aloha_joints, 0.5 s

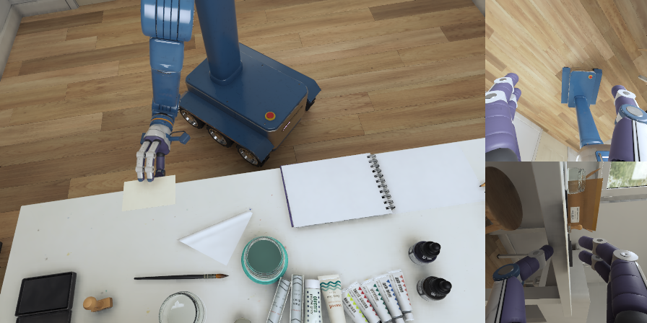R joints 68 50 87 7 100 20, 304 -701 -1, 57 -82 -1, 0 -1 100, 35, tips 0 -27 145, 12 25 147, -12 26 147. L joints 161 0 84 0 -76 90, 547 225 418, 0 0 -100, 0 -100 0, 126, tips 0 75 145, 12 -74 147, -12 -74 147. Torso joints 701. Camera 719 -776 661, -35 33 -88, 79 61 -8
[2.805, 0.000, 1.469, 0.000, -1.319, 1.571, 1.00, 0.000, 0.075, 0.145, 0.012, -0.074, 0.147, -0.012, -0.074, 0.147, 1.179, 0.881, 1.519, 0.115, 1.744, 0.346, 0.28, 0.000, -0.027, 0.145, 0.012, 0.025, 0.147, -0.012, 0.026, 0.147, 0.701]

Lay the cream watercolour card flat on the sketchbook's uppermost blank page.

[2.804, 0.000, 1.469, 0.000, -1.319, 1.571, 1.00, 0.000, 0.075, 0.145, 0.012, -0.074, 0.147, -0.012, -0.074, 0.147, 1.180, 0.879, 1.518, 0.123, 1.742, 0.346, 0.14, 0.000, -0.017, 0.145, 0.012, 0.016, 0.147, -0.012, 0.016, 0.147, 0.701]
